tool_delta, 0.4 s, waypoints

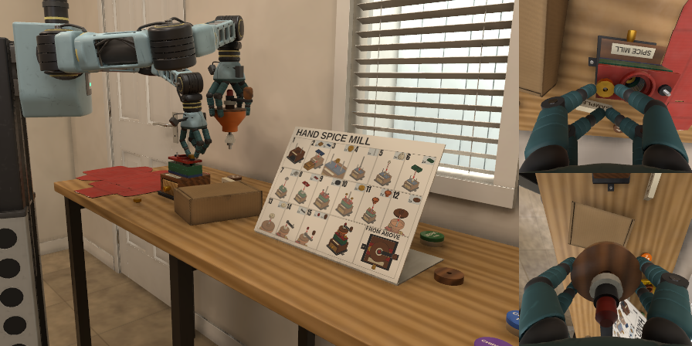R -82 104 1289, 0 100 0, 74 0 67, 76, tips 19 -45 131, 19 47 131, -19 47 131, -19 -45 131. L -204 253 1483, 6 100 6, -74 0 67, 22, tips 19 19 131, 19 -20 131, -19 -8 127, -19 7 127. Base. Camera 406, 0 21 98, 100 -1 0

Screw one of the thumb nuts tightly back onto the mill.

R500500499500500500485t499528497i507457491m507458491r504540491 L509515498490500381508t500504500i500496500m500486503r500514503 B500500500
